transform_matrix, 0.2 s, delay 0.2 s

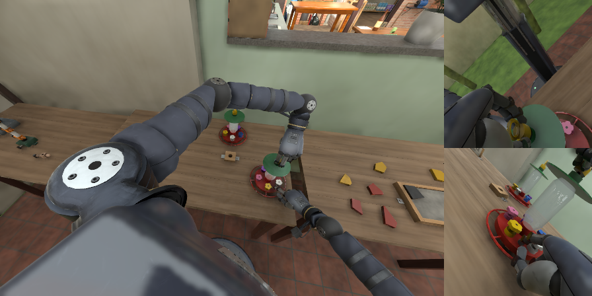R 470 -9 805, 14 27 -95, 46 83 30, 0, tips 33 78 94, 30 115 119, 5 40 64, -10 38 58, -22 37 54. L 511 96 1002, 0 -1 -100, 94 35 0, 17, tips 16 -31 124, 24 -62 125, 6 -63 124, -10 -42 56, -22 -42 51. Base. Head 41 52. Camera 105 49 1505, 46 41 -79, 66 -75 0
right matrix: -0.874 0.464 0.141 0.470 0.485 0.833 0.267 -0.009 0.006 0.302 -0.953 0.805; gripper: 0.000; thumb: 0.033 0.078 0.094; index: 0.030 0.115 0.119; middle: 0.005 0.040 0.064; ring: -0.010 0.038 0.058; little: -0.022 0.037 0.054
left matrix: -0.349 0.937 0.002 0.511 0.937 0.349 -0.011 0.096 -0.011 -0.002 -1.000 1.002; gripper: 0.017; thumb: 0.016 -0.031 0.124; index: 0.024 -0.062 0.125; middle: 0.006 -0.063 0.124; ring: -0.010 -0.042 0.056; little: -0.022 -0.042 0.051
base: 0.000 0.000 0.000
head: 0.719 0.906

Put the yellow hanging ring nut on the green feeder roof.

right matrix: -0.875 0.469 0.124 0.469 0.485 0.844 0.230 -0.012 0.003 0.261 -0.965 0.795; index: 0.027 0.095 0.125; little: -0.022 0.037 0.055
left matrix: 0.386 0.923 -0.002 0.513 0.923 -0.386 -0.002 0.096 -0.003 -0.001 -1.000 1.002; gripper: 0.021; thumb: 0.015 -0.028 0.124; index: 0.024 -0.065 0.125; middle: 0.006 -0.066 0.124; little: -0.022 -0.041 0.051
head: 0.717 0.906
